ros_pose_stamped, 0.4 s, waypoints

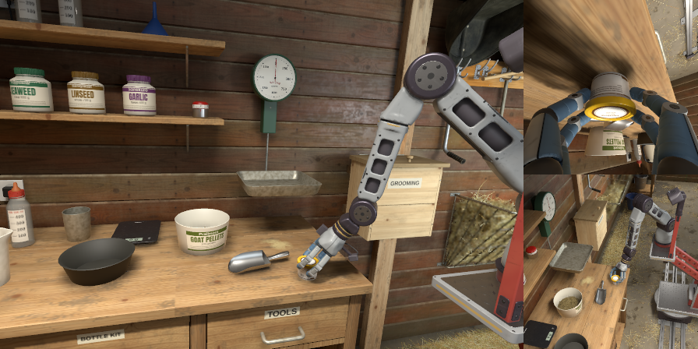R 567 458 42, 34 47 -82, -81 58 0, 53, tips 19 -35 146, 18 34 146, -18 37 146, -18 -37 146. Base. Camera -234 833 520, 94 -25 -22, -24 -97 4
pose: {position: {x: 0.5666, y: 0.4584, z: 0.0421}, orientation: {x: -0.435, y: 0.848, z: 0.136, w: 0.271}}
gripper: {position: 0.0527}
thumb: {thumb_x: 0.0187, thumb_y: -0.0346, thumb_z: 0.1462}
index: {index_x: 0.0184, index_y: 0.0341, index_z: 0.1461}
middle: {middle_x: -0.0184, middle_y: 0.0367, middle_z: 0.1463}
ring: {ring_x: -0.0184, ring_y: -0.0372, ring_z: 0.1464}
base: {forward: 0.0000, left: 0.0000, turn_left: 0.000}

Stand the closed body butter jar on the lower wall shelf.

pose: {position: {x: 0.5669, y: 0.4574, z: 0.0591}, orientation: {x: -0.435, y: 0.848, z: 0.136, w: 0.271}}
gripper: {position: 0.0377}
thumb: {thumb_x: 0.0186, thumb_y: -0.0235, thumb_z: 0.1441}
index: {index_x: 0.0184, index_y: 0.0170, index_z: 0.1425}
middle: {middle_x: -0.0184, middle_y: 0.0181, middle_z: 0.1427}
ring: {ring_x: -0.0184, ring_y: -0.0211, ring_z: 0.1440}
